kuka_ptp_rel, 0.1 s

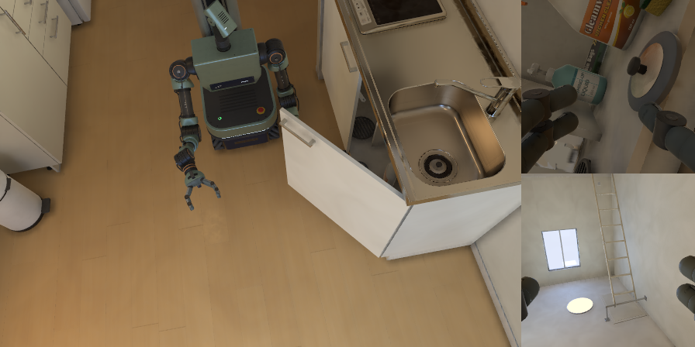R joints 43 4 90 28 -47 -108, 785 -191 479, 95 30 -1, -30 95 -1, 105, tips 0 -62 146, 12 61 146, -12 61 147. L joints 8 6 69 -81 -70 121, 513 512 59, 28 95 -12, 29 -21 -94, 46, tips 0 32 145, 12 -31 147, -12 -31 147. Torso joints 63. Camera 1495 103 2041, -45 -2 -89, 16 98 -11

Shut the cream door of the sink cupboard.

L: PTP_REL {A1 0.69, A2 0.21, A3 0.95, A4 2.78, A5 -1.23, A6 0.38}
L: GRIP(45.3)
